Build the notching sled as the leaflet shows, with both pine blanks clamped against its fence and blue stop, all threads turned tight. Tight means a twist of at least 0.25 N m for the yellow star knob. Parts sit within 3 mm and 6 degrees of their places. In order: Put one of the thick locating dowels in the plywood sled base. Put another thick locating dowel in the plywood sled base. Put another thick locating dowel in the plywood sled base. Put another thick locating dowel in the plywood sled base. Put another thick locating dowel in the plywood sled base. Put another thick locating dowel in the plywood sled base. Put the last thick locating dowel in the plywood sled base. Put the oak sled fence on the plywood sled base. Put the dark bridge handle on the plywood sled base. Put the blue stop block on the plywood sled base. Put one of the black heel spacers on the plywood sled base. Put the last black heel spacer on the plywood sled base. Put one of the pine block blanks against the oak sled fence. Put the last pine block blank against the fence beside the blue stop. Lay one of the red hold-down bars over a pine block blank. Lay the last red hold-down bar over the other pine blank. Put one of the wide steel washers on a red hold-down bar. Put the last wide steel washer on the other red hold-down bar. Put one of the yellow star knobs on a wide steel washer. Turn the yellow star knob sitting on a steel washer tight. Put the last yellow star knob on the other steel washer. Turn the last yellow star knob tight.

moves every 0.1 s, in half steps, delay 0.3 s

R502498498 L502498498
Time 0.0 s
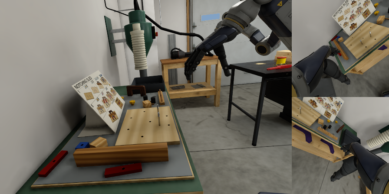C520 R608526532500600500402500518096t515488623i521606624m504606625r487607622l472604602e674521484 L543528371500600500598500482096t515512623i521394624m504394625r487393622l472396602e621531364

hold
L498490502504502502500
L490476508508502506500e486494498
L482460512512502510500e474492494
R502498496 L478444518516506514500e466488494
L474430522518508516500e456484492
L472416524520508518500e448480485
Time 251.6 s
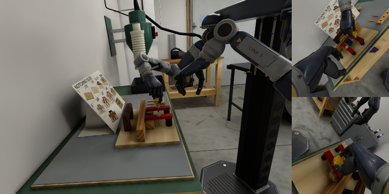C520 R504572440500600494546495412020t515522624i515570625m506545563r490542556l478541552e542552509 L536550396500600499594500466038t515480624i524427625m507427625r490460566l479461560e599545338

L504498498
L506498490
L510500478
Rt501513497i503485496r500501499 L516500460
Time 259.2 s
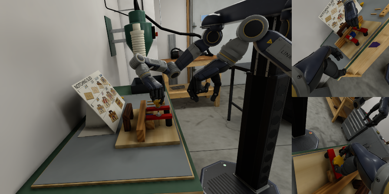C520 R504573439500600499567500426023t515520624i515573625m506543574r491541566l479539559e536547505 L543550377500600500594500466038t515480624i524427625m507427625r490460566l479461560e615550335

Rt501513498i502486497m500500497r499500497l500500497
R502500502500524500500t502519496i503482495l501500497e510508512
R502500502500564500500m500500497r500500497
R502500502500590500500t503519495i502482495m500500497r500500497l501501497
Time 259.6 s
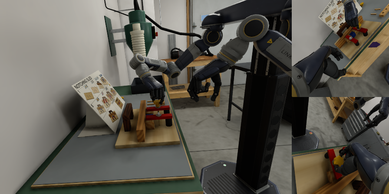C520 R504573439500600499568499426021t515521624i515571625m507543574r490541566l479539559e536547505 L543550377500600500594500466038t515480624i524427625m507427625r490460566l479461560e615550335

R500500502500598500500m500500497
R500500502500600500500t504518496m500500497r500500497
R500498502500600500500m500500497r500501497l500500498
R500500502500600500500
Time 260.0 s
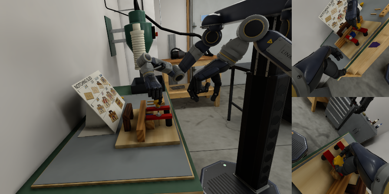C520 R504573439500600500523500403019t514523624i516570625m507543569r490540562l479540555e544553510 L543550377500600500594500466038t515480624i524427625m507427625r490460566l479461560e615550335

R502500502500600500500t503517496m500500497r500501497l500501498e548532480
R502498504500600500500
R500500504500600500500
R502500502500600500500t501508498i501491498
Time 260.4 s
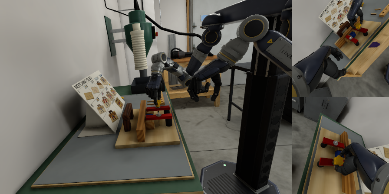C520 R504573439500600500448500414019t515523624i516570625m507543566r490541559l479540553e559564509 L543550377500600500594500466038t515480624i524427625m507427625r490460566l479461560e615550335

R502500504500600500500t499500500i499500500m500500501r500500501l500499501
R502498504500576500500t499498500i500501500
R500498502502536500500t499497500i500502500
R500500502502486500500t500496500i500503500e496496510
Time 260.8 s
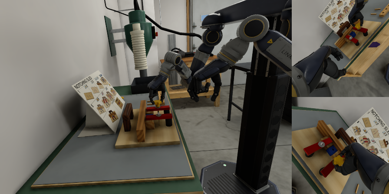C520 R504573439500600499403500474019t515523624i516571625m507543564r490541557l478541552e564569501 L543550377500600500594500466038t515480624i524427625m507427625r490460566l479461560e615550335

R502500502500438500500t500494500i500506500m500500503r500500502l500500502
R504500502500410500500m500500506r500500503l501499504
R502498500500402500500m500500506r500500504
R500498500500402500500t501499500m500500505r500500504l501499504e486484540
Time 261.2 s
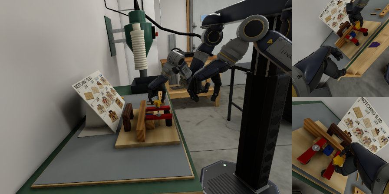C520 R504573440500600500401500486025t514519624i516575625m507543565r490541558l478540553e561568498 L543550377500600500594500466038t515480624i524427625m507427625r490460566l479461560e615550335

R500498500498402500500m500500503l500500503
R502498502498402500500m500500502r500500502l500500502
R502498502498402502500i499500500r500500502l500500501
R502498500498402500500
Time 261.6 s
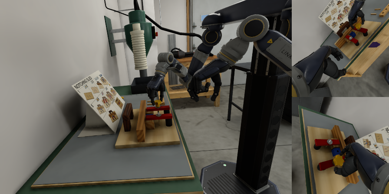C520 R504573440500600501436501423031t515515624i516579625m507543572r490541563l479539558e562567506 L543550377500600500594500466038t515480624i524427625m507427625r490460566l479461560e615550335

R502498500498402500500r500499501
R502498500498404500500t500505500i500495500r500499501
R502498500500404500500
R502496500500426500500i500495500e444450477
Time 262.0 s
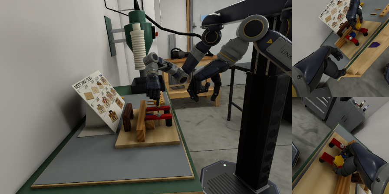C520 R504573440500600500507500400031t515515624i515579625m507543574r490541565l479539559e551559511 L543550377500600500594500466038t515480624i524427625m507427625r490460566l479461560e615550335

R502496500498466500500t500504500i500495500
R504500502500514500500i500495500
R504500502500562500500t500503500
R502500502500588500500i500496499
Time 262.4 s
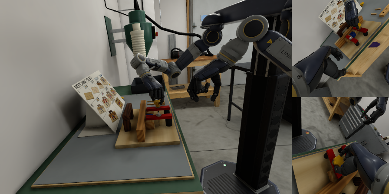C520 R504573439500600499562500422024t515520624i515574625m507543574r490540566l479539559e537547507 L543550377500600500594500466038t515480624i524427625m507427625r490460566l479461560e615550335

R500500502500596500500t501510498i501489497m500500498r500500498l500501498
R500500500500598500500t502517496i502482495m500500497r500500497l501500497
R500498502500598500500t502517496i502481495m500500497l501501497e562542501
R500498502500598500500t502517496i503480495m500500497r500500497l501501498
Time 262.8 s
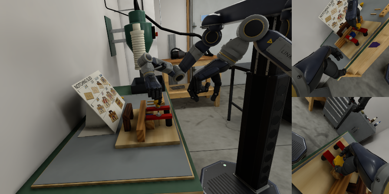C520 R504573439500600500519500402021t514521624i515572625m507543574r490540566l479539559e545554510 L543550377500600500594500466038t515480624i524427625m507427625r490460566l479461560e615550335

R500498502500598500500m500500497r500500497l500500498
R500498504500596500500i503481495m500500497l500500498
R500498504500596500500m500500497r500500497l500500498
R502498504502598500500t501509498i501490498m500500499r500500499l500500499
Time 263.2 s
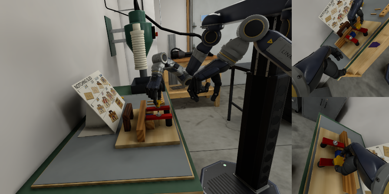C520 R504573439500600499446500416019t515523624i515571625m507543570r490540562l479540556e559564510 L543550377500600500594500466038t515480624i524427625m507427625r490460566l479461560e615550335

R502498504502598500500t499500500i499500500m500500502r500500501l500500501e472496460
R500498504500576500500t500498500i500501500
R500498504500536500500t500497500i500502500
R502498504500486500500t500496500i500503500
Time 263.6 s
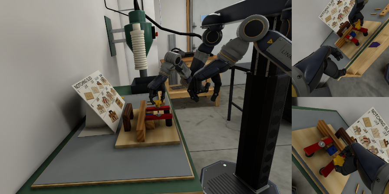C520 R504573439500600499403500474020t515523624i516572625m507543567r490540560l479540554e563568502 L543550377500600500594500466038t515480624i524427625m507427625r490460566l479461560e615550335

R502500502502438500500t500495500i499505500m500500501r500500502l500500502
R502500502502408500500m500500503e518500542
R502500500500400500500m500500504r500500503
R502498500498400502500l500500502
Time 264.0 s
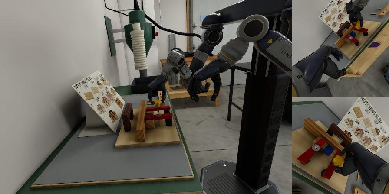C520 R504573440500600499401500485025t515519624i516575626m507543569r490540561l479540555e561568499 L543550377500600500594500466038t515480624i524427625m507427625r490460566l479461560e615550335

R500498500498400502500m500500502r500500502
R500498500498400500500r500500502l500500502
R502498502498400500500
R502498502498398500500l501499501
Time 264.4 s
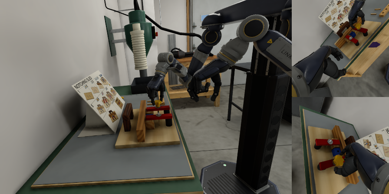C520 R504573440500600500438500422030t515515624i515578626m507543573r490540564l478540558e562567507 L543550377500600500594500466038t515480624i524427625m507427625r490460566l479461560e615550335

R502498500500400500500e426442501
R502498500500402500500t500505501i500495500
R502498500500400500500
R502498500498424500500t500505500i500495500
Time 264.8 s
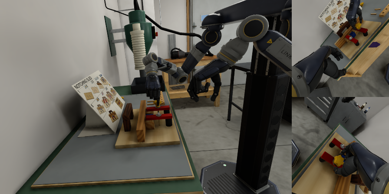C520 R504573440499600500510500401030t515515624i515578626m507543574r490540566l479539559e550558512 L543550377500600500594500466038t515480624i524427625m507427625r490460566l479461560e615550335

R502498500498466500500t500505500i500495500
R504498500500492500500t500503499i500497499
R504498502t501509498i501491498m500500499r499501498l500501499
Rt501516496i502485496m500500497r500500497l500500497
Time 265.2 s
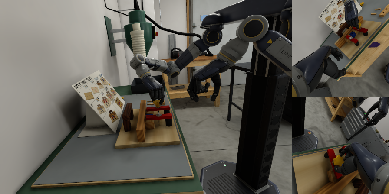C520 R504573439500600499566500425023t515520625i515573626m507543574r491540566l479539559e536546507 L543550377500600500594500466038t515480624i524427625m507427625r490460566l479461560e615550335

Rt502519496i502483496
R502498500500508500500t502518496i502483496m500500497r500500497l501500497
R502498502500542500500t502518496i502483496m500500497r500500497
R502500502500580500500m500500497r500500497l501501498e550542532
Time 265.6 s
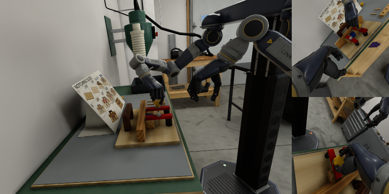C520 R504573439500600499567500426019t515522624i515570625m507543572r490540564l479539558e536545506 L543550377500600500594500466038t515480624i524427625m507427625r490460566l479461560e615550335

R502500502500596500500m500500497r500500497l500500498
R502500502500600500500
R500500502500600500500t503516496i502484496m500500497r500501497l500500498
R500500502500600500500t503515496i502485496m500500497l500501498
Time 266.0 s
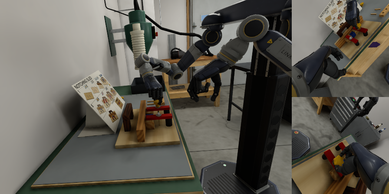C520 R504573439500600500523500403019t514523624i515571625m507543568r491540560l479540554e546554512 L543550377500600500594500466038t515480624i524427625m507427625r490460566l479461560e615550335

R500500502500600500500t503514497
R500500502500600500500i502485497m500501498r499501499l500501499
R500500502500598500500t502515497i502483496r499501499l500501499e522520468
R502500502500598500500t501512497i501487497
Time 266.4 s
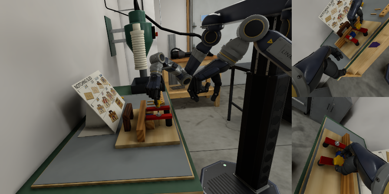C520 R504573439500600499457500410019t515523624i515571625m507543565r491541558l479540552e557562511 L543550377500600500594500466038t515480624i524427625m507427625r490460566l479461560e615550335

R502500502500600500500t500504499i500496499m500500501r501500500
R500498504502594500500t500499500i500501500m500499501r501499501l500499501
R500498504502558500500t500498500i500502500
R500498502500514500500t500497500i500503500
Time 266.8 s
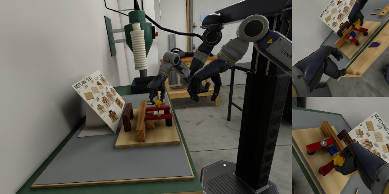C520 R504573439500600499407500464019t515523624i515571625m507544563r490541557l478541551e563568504 L543550377500600500594500466038t515480624i524427625m507427625r490460566l479461560e615550335

R502500502500460500500t500496500i500504500e508500524
R502500502500418500500t500494500i500505500m500500504r500499502l500500502
R502498502500402500500i500503500m500500506r499501505l500500503
R502498500500398500500i500502500m500500506r499500505l500499503
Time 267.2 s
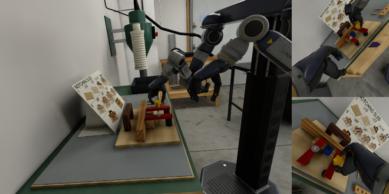C520 R504573439500600500401500485025t515520624i515575625m507543564r491540558l478540552e561567500 L543550377500600500594500466038t515480624i524427625m507427625r490460566l479461560e615550335

R500498500498398502500m499500506r500499503l501498503
R500498502498398502500r500499503l501499503e464466540
R502498502498398500500
R502498502498400500500m500501501l500500502
